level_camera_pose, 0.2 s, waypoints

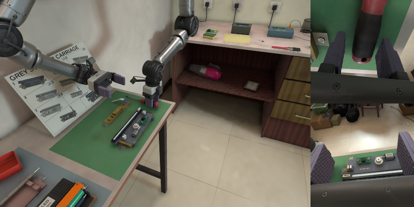R -180 428 702, 90 12 -43, -43 0 -90, 94. L -39 586 814, -7 100 3, 51 1 86, 46. Base. Camera 621, -2 60 80, 100 4 0
R455607425590512457457500410094 L490647453493600503551501586046 B500500500

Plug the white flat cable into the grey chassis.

R455609433587526458457500410094 L491640454482598503543505590047
